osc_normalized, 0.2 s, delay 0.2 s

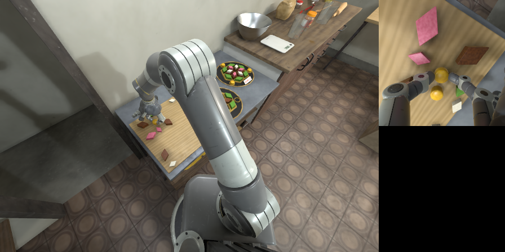R 503 405 44, 1 4 -100, 34 94 4, 26, tips 0 -26 176, 30 121 160, 0 23 178, -30 118 163. Camera 10 162 783, 53 4 -84, 7 -100 0

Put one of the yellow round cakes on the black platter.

[0.028, -0.146, 0.133, 0.001, -0.001, -0.007, 0.86, 0.000, 0.000, 0.000, 0.000, -0.004, 0.006, 0.000, 0.000, 0.000, 0.000, -0.010, 0.001]
